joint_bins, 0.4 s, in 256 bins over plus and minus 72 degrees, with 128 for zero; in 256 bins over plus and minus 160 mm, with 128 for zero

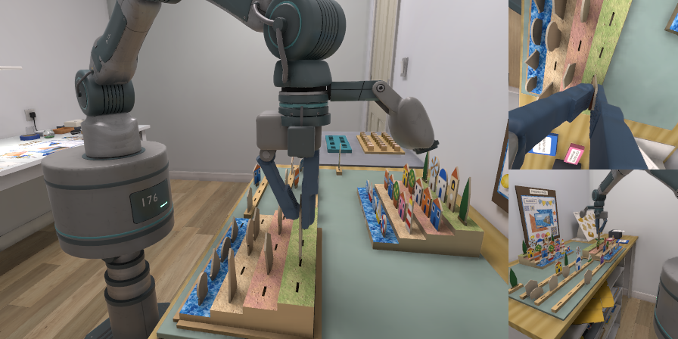R joints 19 50 67 0 62 56, 687 -219 137, 0 0 -100, 96 27 0, 2. Torso joints 170. Base. Camera 822 -616 335, -45 85 -29, 89 46 -3

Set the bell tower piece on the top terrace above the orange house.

128 129 129 128 126 128 0 128 128 128 128
